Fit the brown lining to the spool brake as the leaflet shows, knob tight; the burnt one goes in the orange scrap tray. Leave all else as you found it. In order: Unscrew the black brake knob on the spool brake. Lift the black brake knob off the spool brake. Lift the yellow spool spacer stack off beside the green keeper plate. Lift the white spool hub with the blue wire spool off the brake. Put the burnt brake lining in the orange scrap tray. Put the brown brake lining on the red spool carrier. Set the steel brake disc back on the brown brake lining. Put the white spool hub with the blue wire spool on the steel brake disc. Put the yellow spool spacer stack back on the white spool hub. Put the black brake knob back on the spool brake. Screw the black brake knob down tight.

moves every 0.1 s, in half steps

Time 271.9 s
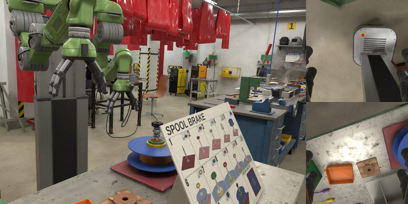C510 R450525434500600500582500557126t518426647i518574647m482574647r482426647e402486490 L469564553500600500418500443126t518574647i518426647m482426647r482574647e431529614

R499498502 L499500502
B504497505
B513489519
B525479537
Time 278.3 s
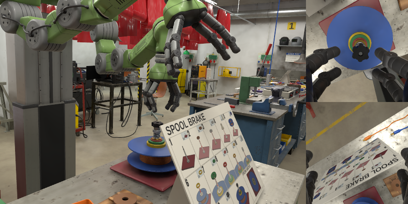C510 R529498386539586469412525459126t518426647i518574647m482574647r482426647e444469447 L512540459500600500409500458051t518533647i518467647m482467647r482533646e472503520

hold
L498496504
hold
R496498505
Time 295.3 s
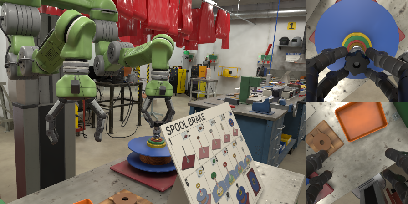C510 R458548397503600491404500473084t518450647i518550647m482550647r482450647e408507459 L510554460500600500400500495025t518519646i518479647m482480646r482520646e468496526

Lt500488496i500520493m500518493r500482493
Lt500492497i500515495m500512496r500487495
L498496504500494500500t500497499i500513496m500507498
L498496504500460500500t500499499i500511496m500505498r500490497
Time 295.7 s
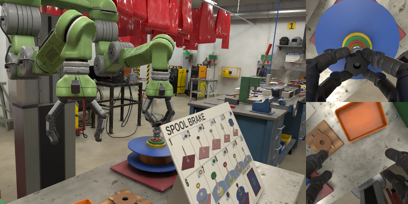C510 R458548397503600491404500473084t518450647i518550647m482550647r482450647e408507459 L510554460500600500400500495016t518514644i518482645m482487644r482517645e468496525

L498496504499424498500t500498499m500506498
L498496504499400498500t500496498i500514495m500508497r500487496
L497498502498392501500t500494498i500515494m500510496r500485494
L497498502498388501500i500516494m500511496r500484494
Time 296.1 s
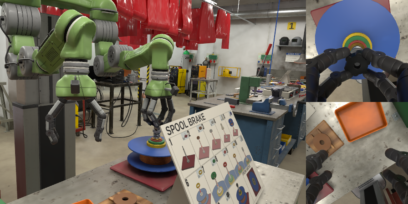C510 R458548397503600491404500473084t518450647i518550647m482550647r482450647e408507459 L510554460500600500425500433016t518514644i518482645m482487644r482517645e468500525

L498496504500386500500
L498496504500388500500
L497496502500388500500
L498496501500388500500m500509496
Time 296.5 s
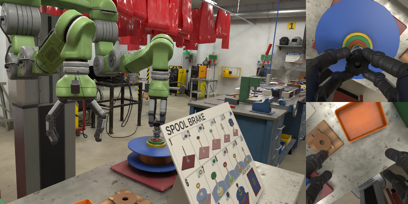C510 R458548397503600491404500473084t518450647i518550647m482550647r482450647e408507459 L510554460500600500500500400015t519514644i518483645m482489644r482515645e469505525

L500496503499388498500r500487495
L500496503499388498500t499494497r500489495
L500496503500386500500
L500496503500386500500
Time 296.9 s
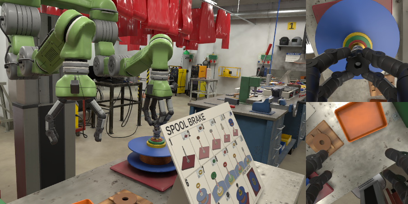C510 R458548397503600491404500473084t518450647i518550647m482550647r482450647e408507459 L509554460500600500566499425015t519514644i518483645m482490644r482515645e469510524

L501496504500388500500
L501496504498388501500
L501496504498388501500e506508495
L501496504500388500500e505498496
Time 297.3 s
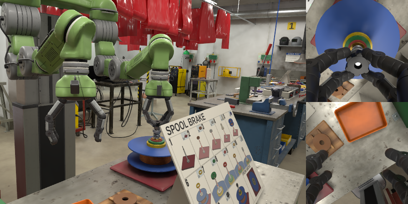C510 R458548397503600491404500473084t518450647i518550647m482550647r482450647e408507459 L509554459500600499599500510015t519514644i518483645m482490643r482515644e470514523

L499496506500388500500e505496496
L499496506500388500500e503498498
L499496506500388500500e503498498
L498496507500388500500e502498499
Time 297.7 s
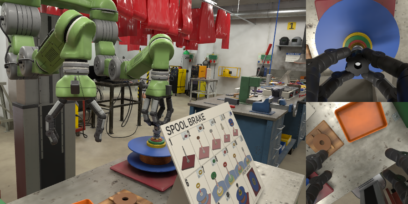C510 R458548397503600491404500473084t518450647i518550647m482550647r482450647e408507459 L510554459500600500559500580015t519514644i518483645m482489644r482515644e470514522

L498496507498388501500e502498499
L498496507498388501500e503498500
L498496507500388500500e502498499
L495496506500388500500e502500499
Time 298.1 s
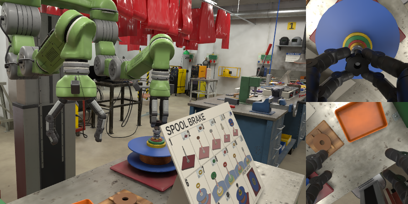C510 R458548397503600491404500473084t518450647i518550647m482550647r482450647e408507459 L510554459500600500480500598015t519513644i518483645m482489644r482514644e470514523

L495496506500388500500t500496498i500512495m500506497r500491497e502500499
L496496505498388501500t500499500i500504499m500502499r500497499e503498498
L496496505498390501500t500501500i500499500m500499500r500501500
L495496504500402500500t500502500r500501500
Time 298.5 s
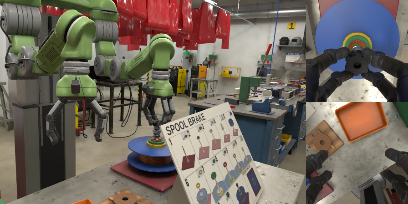C510 R459548397503600491404500473084t518450647i518550647m482550647r482450647e408507459 L510554460500600500420500560016t519514644i518482646m482488644r482515645e470515523

L495498504500420500500i500499500m500499500r500502500
L495498504500444500500t499503500i500499500m500498500r500503500
L497498502500466500500t499508501i500495499m500492500r500507500
L497498502500494500500t499512502i500494500m500488501r500511501
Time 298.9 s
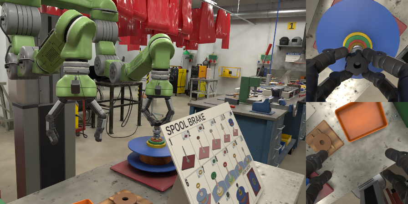C510 R458548397503600491404500473084t518450647i518550647m482550647r482450647e408507459 L510554460501600500400501509021t519516644i518479646m482485644r482516644e470517522

L495498504498520501500t499513503i500494500m500490502r500513502
L495498504500548500500t500512503i500497501m500494502r500512502
L498500504501568502500t500503502i500499501r500503502
L498500501501590502500t500498500r500499501
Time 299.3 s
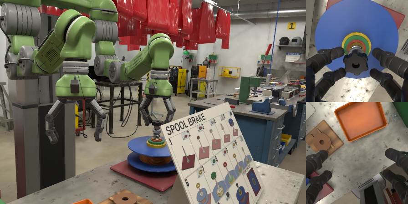C510 R458548397503600491404500473084t518450647i518550647m482550647r482450647e408507459 L509553460500600500408500539041t518530647i518473646m482475646r482529647e470516522

L501500502500604500500r500497500
L500498503500610500500m500499500
L498498504500612500500
L498498504500614500500r500499500
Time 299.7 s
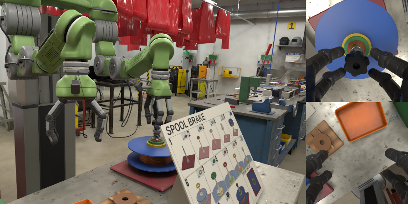C510 R458548397503600491404500473084t518450647i518550647m482550647r482450647e408507459 L510553460500600500454500589037t518527646i518474647m482475646r482527647e470512523

L500498503500612500500
L500498503500612500500
L500498503500612500500
L500498503500612500500
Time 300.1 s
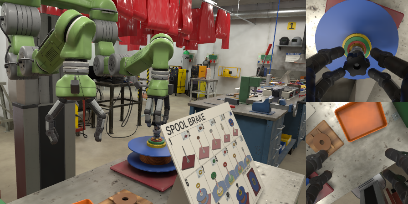C510 R458548397503600491404500473084t518450647i518550647m482550647r482450647e408507459 L510553460500600500545500589037t518526646i518474647m482474646r482526647e469508524

L500498503500610500500
L500498503499612498500
L498498504499612498500
L498498504500612500500
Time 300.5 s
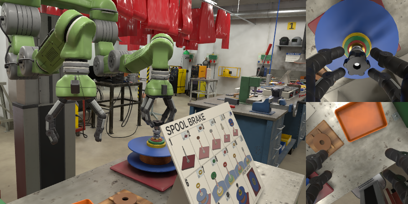C510 R458548397503600491404500473084t518450647i518550647m482550647r482450647e408507459 L510553460500600499596500527037t518526646i518474647m482474646r482526647e469505525

L498500501502612499500e500490497
L498498501500612500500
Re503498498 L500498503500612500500e503500498
L500498503500612500500e503504498
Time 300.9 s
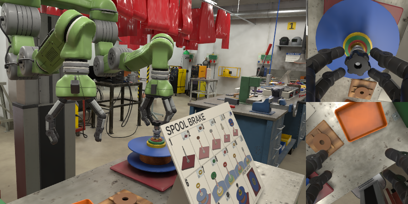C510 R458548397503600491404500473084t518450647i518550647m482550647r482450647e408507459 L510553460500600500589500455037t518526646i518474647m482474646r482526647e469503525

L500500503500612500500
L500498503500612500500
L498498504499612498500
L498498504499612498500
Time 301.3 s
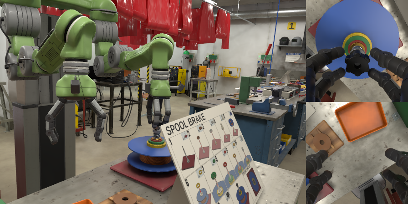C510 R458548397503600491404500473084t518450647i518550647m482550647r482450647e408506459 L510553460500600500517500401037t518526646i518474647m482474646r482526647e468500525

L500498503500612500500
L500498503500612500500
L500498503500612500500
L500498503500612500500
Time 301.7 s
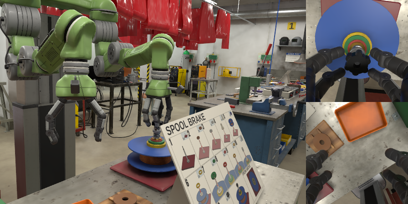C510 R458548397503600491404500473084t518450647i518550647m482550647r482450647e408506459 L510553460500600500447500415037t518526646i518474647m482474646r482526647e468497525

L500498503500612500500t500498500i500503500m500502500r500497500
L498498504500606500500t500492500i500508500m500508500r500491500
L498498504500592500500t500488500i500511500m500511500r500489500
L500500503500556500500t500497499i500504499m500504499r500496499
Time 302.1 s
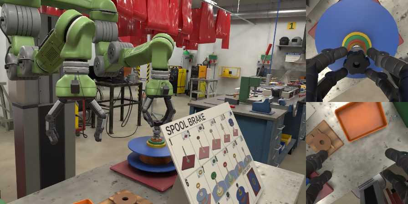C510 R458548397503600491404500473084t518450647i518550647m482550647r482450647e408506459 L510553460500600500401500487025t518519647i518479647m482480646r482519647e468496526

L498500501500520500500t500495498i500510496m500508497r500491496
Lt500493496i500517493m500513494r500485493
Lt500490496i500519493m500515494r500483493
L497496502500492500500i500519493r500483493
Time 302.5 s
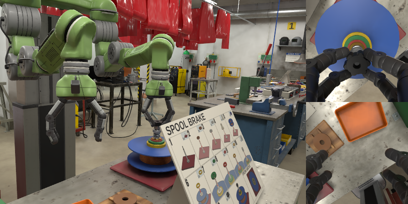C510 R458548397503600491404500473084t518450647i518550647m482550647r482450647e408506459 L510554460500600500400500496019t518516645i518481646m482486644r482517645e468497525

L497496502500460500500
L497496502499424498500
L497496502499400498500
L498496501498390501500
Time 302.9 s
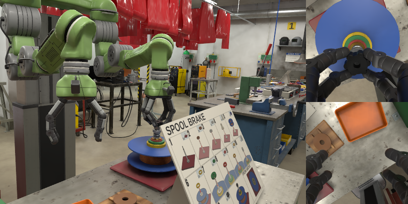C510 R458548397503600491404500473084t518450647i518550647m482550647r482450647e408506459 L510554460501600500413501450018t518515645i518481646m482486644r482517645e468500525

L500496503498388501500
L500496503500388500500
L500496503500388500500
L500496503499388498500
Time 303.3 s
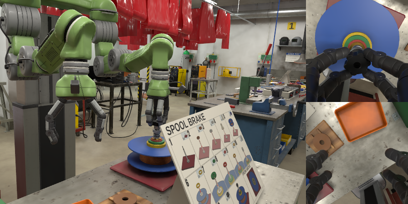C510 R458548397503600491404500473084t518450647i518550647m482550647r482450647e408506459 L510554460500600500479500402018t518516645i518482646m482486644r482517645e469504525

L500496503499388498500
L500496503500388500500
L501496504500388500500
L501496504500388500500
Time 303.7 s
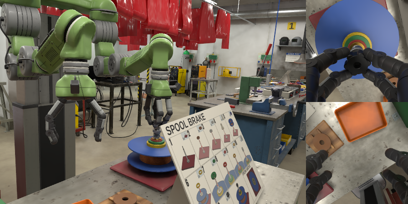C510 R458548397503600491404500473084t518450647i518550647m482550647r482450647e408506459 L509553459500600500558500419018t518516645i518482646m482486644r482517645e469509524

L499496506500388500500
L499496506498388501500
L499496506498386501500m500510496e504510495
L499496506500388500500e502500496
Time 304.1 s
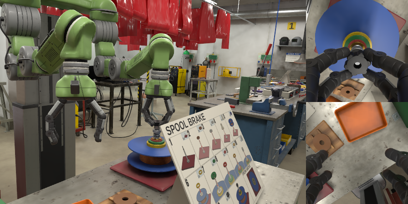C510 R458548397503600491404500473084t518450647i518550647m482550647r482450647e408506459 L510553459500600499599500489018t518516645i518482646m482486644r482517645e470513523

L499496506500388500500e502498496
L498496507500388500500e503498498
L498496507500388500500e503498498
L498496507500388500500e502498499
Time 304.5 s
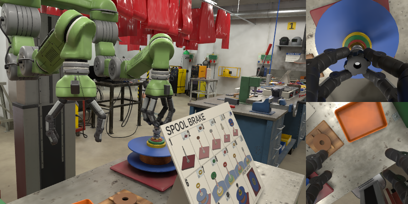C510 R458548397503600491404500473084t518450647i518550647m482550647r482450647e408506459 L510553459500600500581500558018t518516645i518482646m482486644r482517645e470513523

L498496507498388501500e503498498
L496496505498388501500e502498499
L495496506500388500500e502498499
L496496505500388500500e502498499
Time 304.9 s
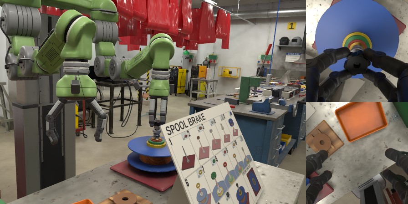C510 R459548397503600491404500473084t518450647i518550647m482550647r482450647e408506459 L510553460500600500501500600018t518515645i518481646m482486644r482517645e470513523

L496496505498388501500m500512496e503500498
L495496504498388501500t500494498i500514495m500509497r500487496e502498499
L495496504500388500500t500498500i500505499m500503499r500496499
L495496504500390500500t500501500i500499500m500499500r500501500
